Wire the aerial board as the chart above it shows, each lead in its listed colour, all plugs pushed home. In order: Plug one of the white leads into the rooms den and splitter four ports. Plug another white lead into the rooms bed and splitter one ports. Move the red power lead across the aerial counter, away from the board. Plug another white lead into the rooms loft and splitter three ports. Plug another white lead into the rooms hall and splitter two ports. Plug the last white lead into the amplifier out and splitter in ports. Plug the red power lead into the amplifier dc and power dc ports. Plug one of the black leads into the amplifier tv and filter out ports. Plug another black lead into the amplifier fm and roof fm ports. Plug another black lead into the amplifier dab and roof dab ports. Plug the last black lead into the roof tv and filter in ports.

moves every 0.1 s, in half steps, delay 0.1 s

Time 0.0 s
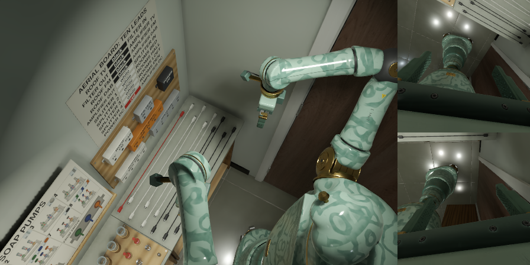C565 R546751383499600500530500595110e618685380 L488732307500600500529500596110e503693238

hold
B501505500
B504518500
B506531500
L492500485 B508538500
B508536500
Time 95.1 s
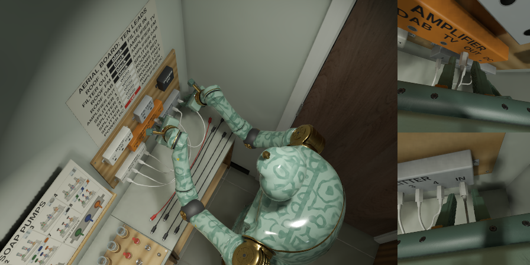C565 R476845448438572531544499590028e552858403 L451821407458564565541450576028e485834319

R552478478501512502500 L518480430504496502500
R553488484501516502500 L501490412505492504500
R539494492501514502500 L477502403504490502500
R525500500500512500500 L460512401502490499500
R516502504499510498500 L450516404500488500500
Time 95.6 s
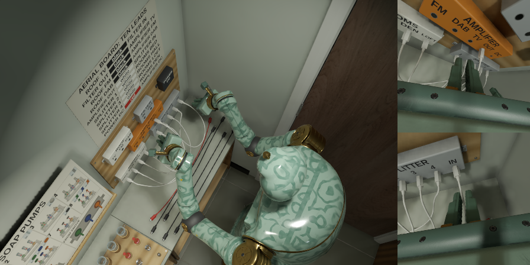C565 R488842444441570539555500584008e554861396 L449819383453560564537447577008e485845308

R515502505500510500500 L449516402500488500500
R516502507500510500500 L451516401500488500500e486524439
R517502506500512500500 L449516402499488498500e487520436
R516500507500512500500 L449516402499488498500e489518437
R516500507500512500500 L452516403500488500500
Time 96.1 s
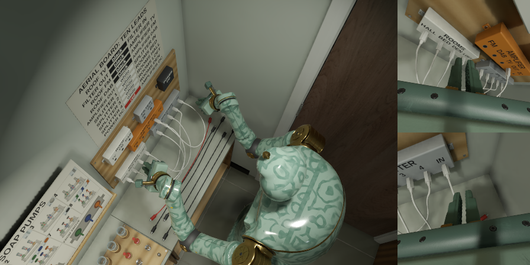C565 R492843446445571545563500578008e555862395 L435824356446560559528447580008e482852291

R517502509500512500500 L452516408500488500500
R516502507500510500500 L455512413500488500500
R513502506500508500500 L464510428500490500500
R509500504500506500500 L476508449
L487504473
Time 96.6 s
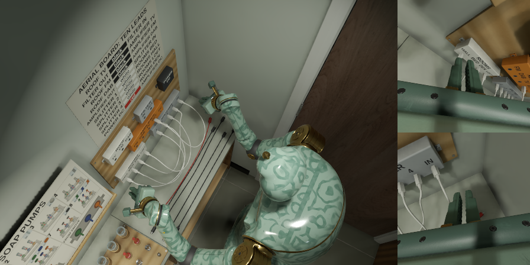C565 R495843448449571549570500572008e556863394 L424828335441560554521447582008e481855276

L495500491500498500500
hold
hold
hold
R502490499e506492506 L503488501e497488490
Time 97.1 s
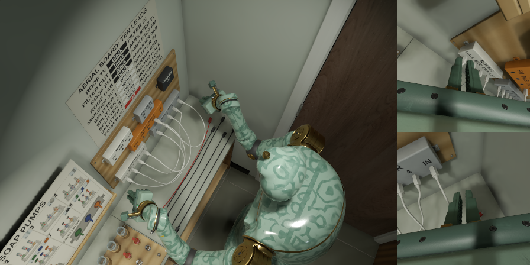C565 R495843448449571549570500572008e556863394 L423828334441560554520447582008e481855275

R502476499e507476505 L503474501e493468476
R502460499e508462502 L503462498e494450469
R503450498e504452500 L503452498e493440467
R502444499e499448498 L503444498e489434469
R500452500e504452500 L502452499e495442475
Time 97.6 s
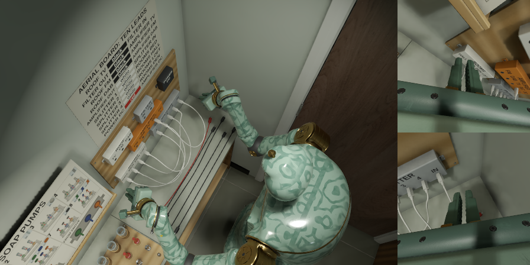C565 R496832448449571549570500572008e556852395 L424816334441560554520447582008e479841268

R502460499e512458500 L500460500e503448480
R503460501e512456500 L500458500e501448481
R503460501e510456501 L502458499e502448483
R500460500e510458501 L502460499e502450483
R499460498e510458501 L500462500e502450483
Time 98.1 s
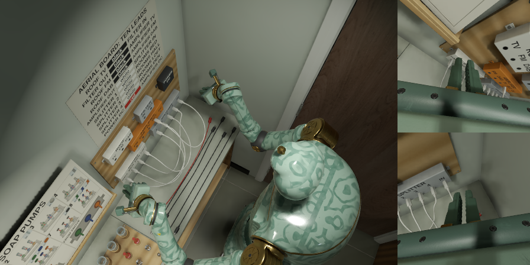C565 R496820448449571549570500572008e559839395 L424805334441560554520447582008e479826263

R500460500e509458500 L500462500e499448482
R500462500e509458500 L500462500e500446479
R500470500e515462503 L500470500e503450480
R500484500e518474504 L500482500e504462479
L502496499e500480484
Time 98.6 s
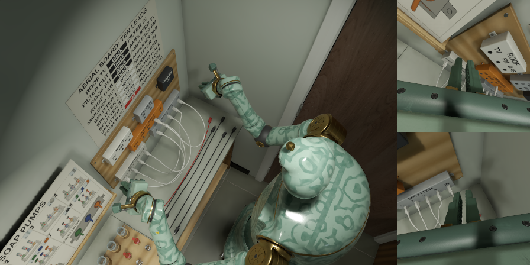C565 R495812448449571549570500572008e562829396 L423796334441560554521447582008e479813258

hold
hold
L500496500500500500500
hold
R504504500500502500500 L503506498497498499500
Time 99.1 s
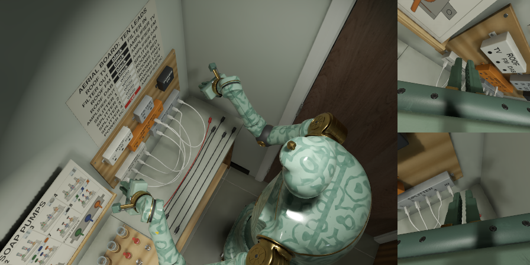C565 R495812448449571549570500572008e562829396 L423797334441560554520447582008e479812257

R508520502500506500500 L504526495495492499500
R514542504500510500500 L508552491492484498500
R522562506499514503500 L512576484489476497500
R527574507499516503500 L515592482487472498500
R529580506499518503500 L515598482485470497500
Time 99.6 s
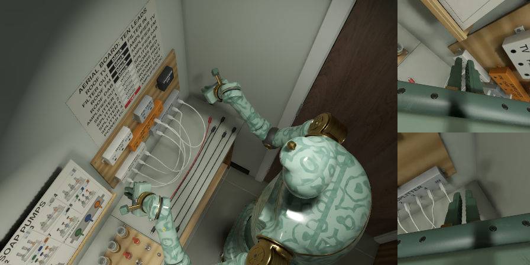C565 R500825450454570554577501564008e572835394 L426813331434565538505454589008e485819257

R529584506499518503500 L514602480484468496500
R529582506499518503500e560520491 L516602479485468497500
R529582506499518503500e555516492 L519604480485468497500
R530582508499518503500e547512489 L519602480484468496500
R529582506498518504500e540510486 L519600480484470496500
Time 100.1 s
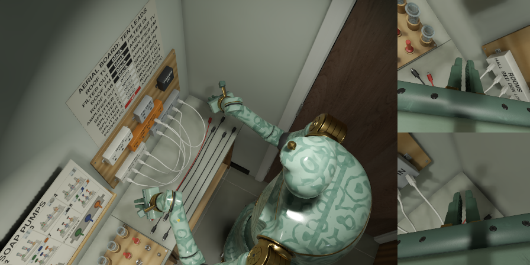C565 R507849452463570561587504549008e588840391 L430842325430571506476468592008e496829261

R529582506498520504500e536508486 L519602480484470496500
R529582506499520503500 L520602479485468497500
R529582506499518503500 L520600479485468497500
R528582505499518503520 L521600481484470496520e523512540
R528580505498520501500 L520600482485470495500e514506545
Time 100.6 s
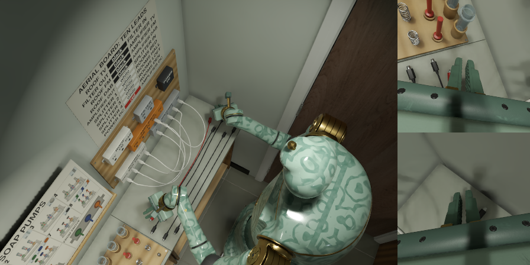C565 R515872454472570566594507532020e595842387 L436871320435572474448484584028e505834270

R520572503498522501500 L517586486486472496500e512502549
R508550498500524500500 L515562494489480497500
R495530491501526497500 L510538501493488495500
R489516488501524497500 L505518504495492496500
R484506488501524497500 L503508505496496498500
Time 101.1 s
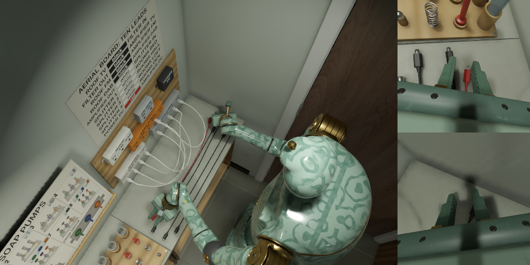C565 R516886453489570570599507510028e587842381 L439887318444570456434494575028e506834281

R482502489500524496500 L501504506496498498500
R481500488500524496500 L500502509498498497500
R480498486500524496500 L500500509498498497500
R480498486500524496500 L502500508498498497500
R480498486500524496500 L500500509496498498500
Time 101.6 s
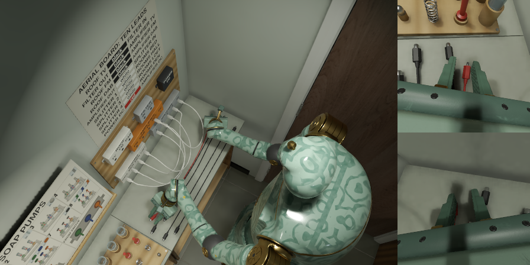C565 R511886450508571570599503486028e570837378 L439887320447571453432498573028e506832286

R483500487500522496500 L499500507496500498500
R485500490501518497500 L501500506498500497500
R489498493501512497500 L501500506
R495498496499506498500
hold
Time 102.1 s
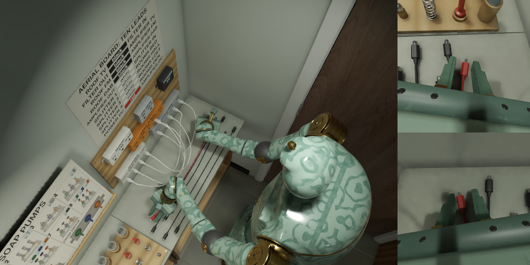C565 R508887447520570568596500472028e560832378 L439888322449571452432500573028e505831289

hold
hold
R495506503500494500500 L499506503500498500497
R491512505500490500500 L497512506
R493516504 L497516506500498500500
R497518502501496502500 L499518503
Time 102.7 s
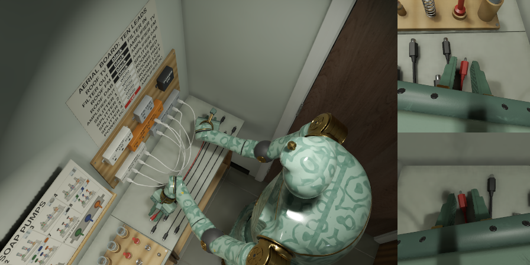C565 R506888448518571569597500476028e560831380 L439890323449571451431500572025e504829292

R498520501 L501520502
R500520500500500500500 L500518500
R500510500 L500510500
hold
hold
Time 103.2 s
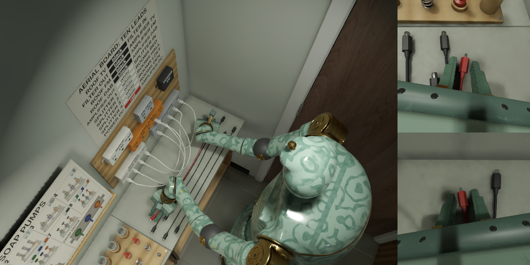C565 R506893448517570569597500477028e559831382 L439894323449571451431501572026e503828294

R500500500500500500472 L502502499500500500475
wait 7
R500502500
hold
hold
R499484498 L500484500
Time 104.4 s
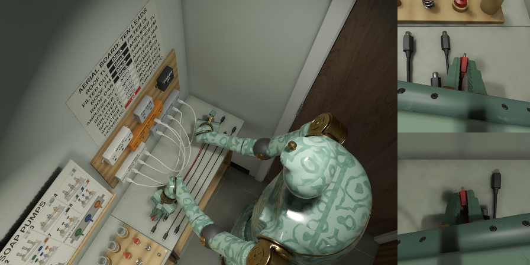C565 R506893448517570569597500477014e559831382 L439894323449570450431501572014e504828294

R501468497500496500500 L501470502
R505470493500488500500 L507470496500504500500
R512480489500482500500e547526485 L515480494500508500500
R517488486500474500500 L517488493498510501500
R519496485500470500500 L518492492498512501500
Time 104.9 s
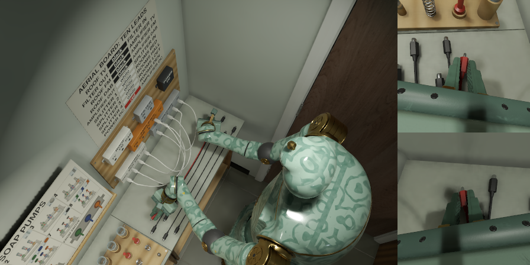C565 R507887446509570570599500487014e569837377 L441888323447571453434500575014e507832288

R521498484500468500500 L518496492500512500500e509516463
R522498483500468500500 L520496491500512500500e509514463
R520496482500468500500 L520494491501512502500
R520492482498468501500 L519490494501514502500
R519480480498466504500 L521480497505518501500
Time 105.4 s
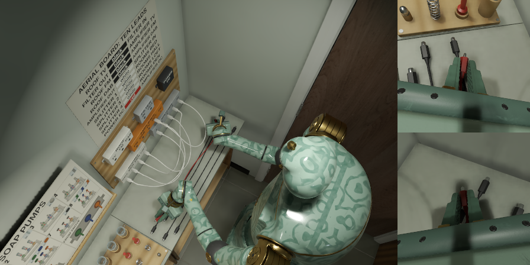C565 R513885442487571570598500519014e589843375 L446886320441571460443499582014e510836277

R513468479499468505500 L522468499509520504500
R505448481498476508500e550502511 L519450505515520510500
R497432483495482512500 L512432514520522511500
R491422489494488513500 L507420517523526508500e488494442
R486418496495490512500 L502414520523526508500e479488447
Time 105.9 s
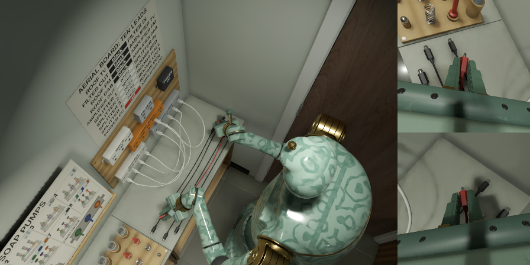C565 R515872436465570562590509542014e601844377 L451873322431570484462484591014e512838262

R483416503494490510500 L497410523520528507500e474484458
R483416507495488507500 L493408525519530505500e466480464
R483414510495488507500 L490406527517530502500e461476472
R481412511495488507500 L488402528517532502500e458472478
R477410513497488506500 L489402529515532503500e458470483
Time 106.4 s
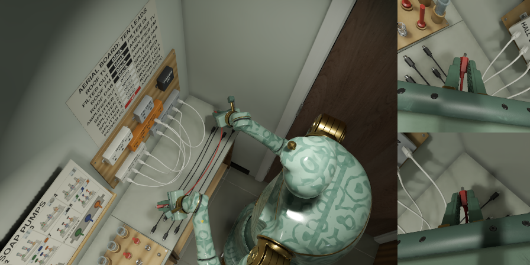C565 R510848437452570554584519551014e593843380 L450847329428568517489466593014e502832252

R477412513497486506500 L492406534514532501500e457470492
R477414513499484503500 L501416550514530501500e459474512
R478420515500482500500 L510430566512528500500
R480432514502484499500 L520448583507524501500
R483444510503486498500e456478527 L527466595504520500500
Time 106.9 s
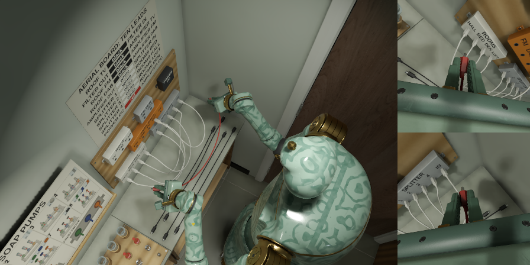C565 R504825441442569544575522563014e576838387 L450825343436563544515454588014e493826260

R484452509505488497500 L530480598504516500500
R485456511505486497500 L533486599503516501500
R484458509504484495500 L533488599503514501500e495486576
R484456509506486494500 L533488599502514499500e495480576
R484456509506486494500 L533488599502514499500e500478576
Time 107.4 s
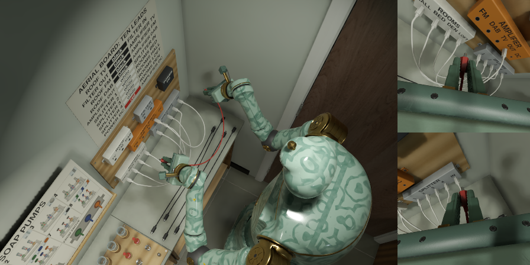C565 R499812443439569540566516573014e565831394 L458820371444562555528452583014e491823282

R484456509506484494500 L533486599502514499500e503474574
R484460509506486494500 L533486599502514499500e504470571
R486462508505488497500 L530490598503514501500e505468569
R486466508505488497500 L525498592503512501500e508468562
R484468509506488494500 L517508587502510499500e508466555
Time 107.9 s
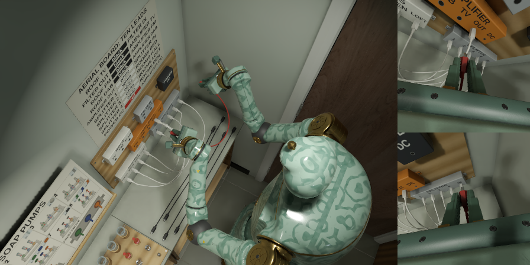C565 R495801446438570535556509582014e555823399 L466817399452562562539451578014e492815302

R484476509508490493500 L501524575502506499500
R484486509509492495500 L489538562
R486494508507494496500 L485538546503502501500
R490498503505496497500 L486530531
R496498500 L491518517
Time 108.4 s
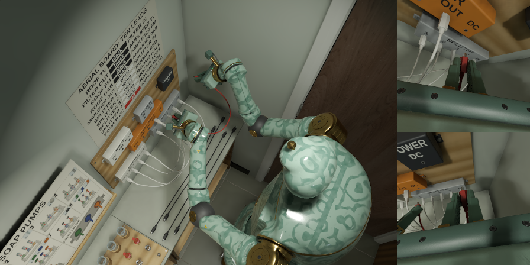C565 R490797448439571535549500587014e553819403 L465825417455562565542451576014e495808312

hold
hold
hold
hold
hold
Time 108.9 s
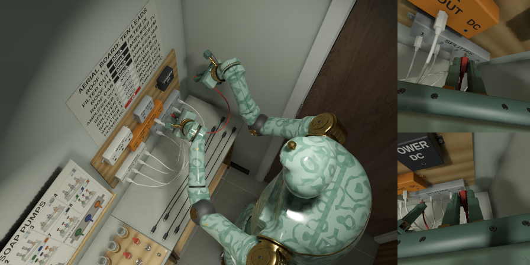C565 R490797448439571535549500587014e554819403 L465826418455561565542450576014e495808312

L499500498
hold
hold
hold
hold
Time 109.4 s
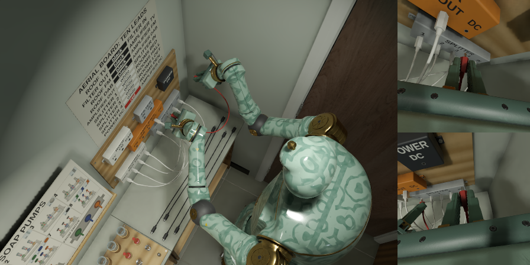C565 R490797448439571535549500587014e554819403 L465827418455561565542450576014e495808312

hold
L486494499499502498500
L470492501499504498500
L470492503501504497500
L472494504
L478496506499500498500
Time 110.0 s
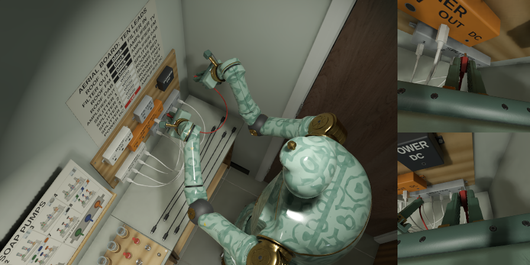C565 R490797448439571535549500587014e554819403 L459825419458562566543450575014e492805312

L483496510
L490498506
hold
hold
hold
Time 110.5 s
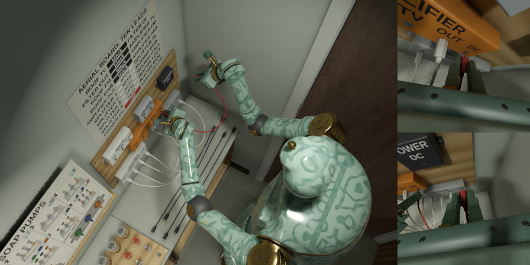C565 R490797448439571535549500587014e554819403 L455825420458563566543450575014e492802314

hold
hold
L498500504
L492500507
L491498508
L488500507
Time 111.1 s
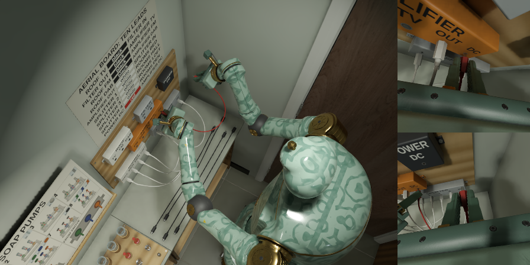C565 R490797448439571535549500587014e554819403 L454825421458563566543450575014e492801315

L486500508
L483502510
L481502511
L479502512
L484502509
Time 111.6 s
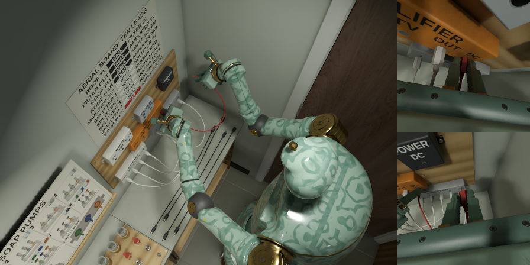C565 R491796448438571535549500587014e554819403 L453825422459564565543450575014e493799317

hold
hold
L491500505501500502500
L497500499500500500500
L499500498
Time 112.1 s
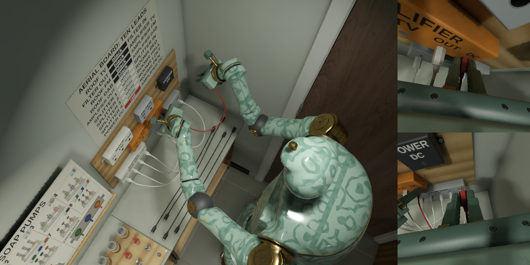C565 R490797449439571535549500587014e554819403 L453825422459564565543450575014e492800316

L500500500500500500514
hold
hold
L502498499
L504496495
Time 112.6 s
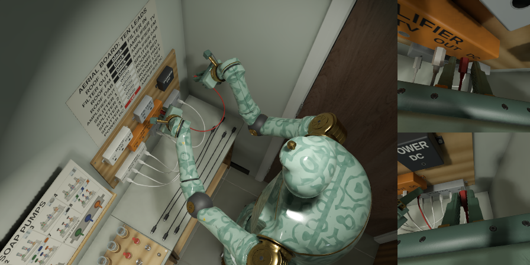C565 R490797449439571535549500587014e554819403 L453826422459564565543450576028e492799316

L510488485
L518480476e486514476
R499498498 L525476467
R497498495 L531474462500498500481
R496498489 L537472451501496502500
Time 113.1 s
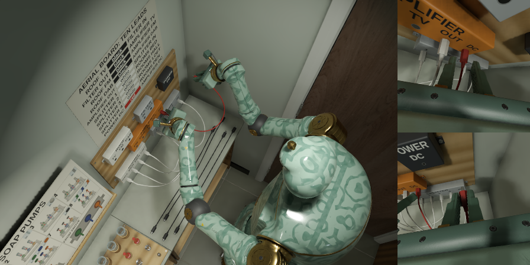C565 R490797448439571535549500587014e553818403 L458820415459564565542450576013e490804310

R492498482 L540476441502496503500
R482498464 L527482427502492503500
R471500450 L514490419501490502500
R463504447 L502496423501490502500
R455506454 L497500437498492501500e495520459
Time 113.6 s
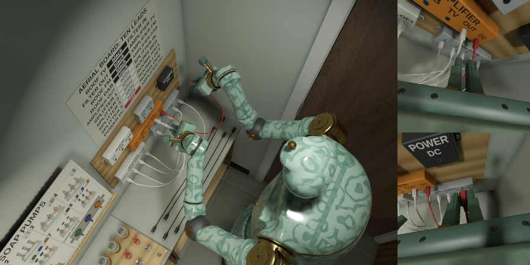C565 R483797438439571535549500587014e550819398 L464816395452561563538449577008e490816297

R457510474501498502500 L497500467
R465512490
R481508499
hold
L501500497
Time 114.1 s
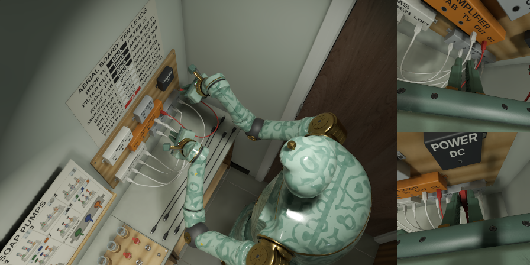C565 R475799435438570535548500587014e550818398 L464816391451562562537450578008e489817294

hold
hold
R500500500
hold
hold
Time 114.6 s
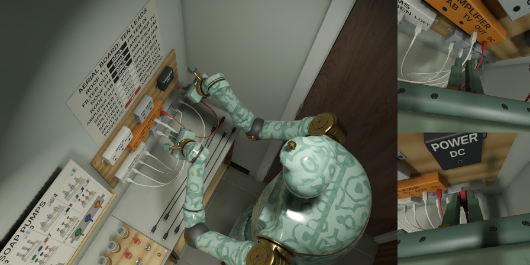C565 R475799434438570535548500587014e550818398 L464816391451562562537450579008e489817294

hold
hold
hold
hold
hold
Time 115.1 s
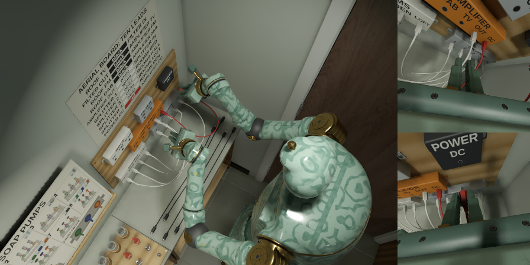C565 R475799435438570535548500587014e550818398 L464816391451562562537450579008e489817294

hold
R492494507499500498500
R483490514
R479490519
R477492520498500501500
R479492516498500501500
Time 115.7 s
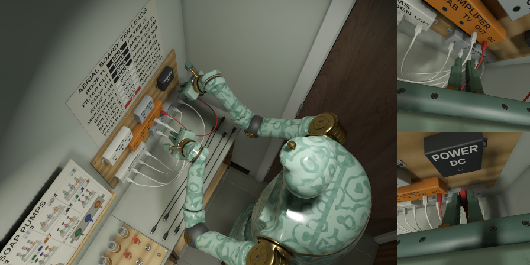C565 R471798438439571534548500587014e548814401 L463816391451562562537450579008e489817294

R484494512500500500500
R484496509
R486498508
R493498504
hold
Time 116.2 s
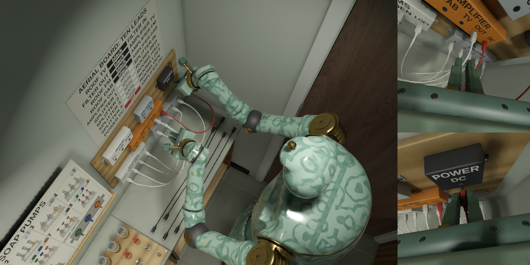C565 R467797441439572534549500587014e546810404 L463816391451562562537450579008e489817294

hold
hold
R500500500
R498500501
R493500504
R491500505
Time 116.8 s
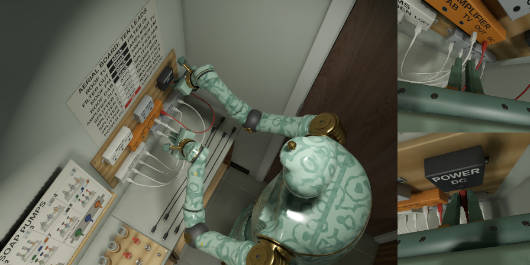C565 R466797441439571534548500588014e546810404 L464816391451562562537450579008e489817294

R489502509
R487502510
R485504511 L498500501
R484504512
R480504514
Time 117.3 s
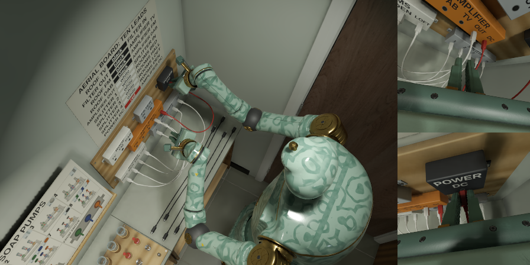C565 R464797442439572533548500588014e545808405 L464815391451561562537450578008e490817294

R484506512
hold
hold
hold
hold
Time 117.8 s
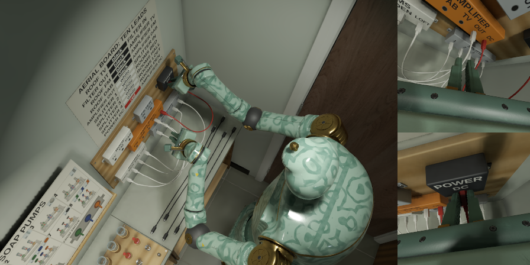C565 R464797442439572533548500588014e545808405 L464815391451561562537450578008e489817294

hold
R493502504500500500500
R502500499
R503500498e505504504
R503498498500500500500
hold
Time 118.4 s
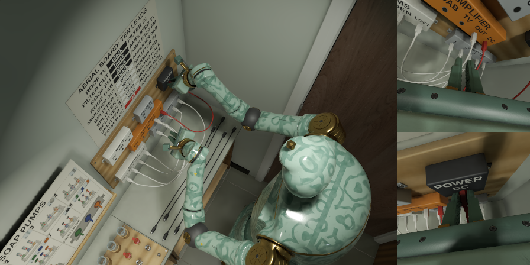C565 R464797442439572533548500588014e545808405 L463816391451562562537450579008e489817294

R502498499500500500514
hold
hold
R502500499
hold
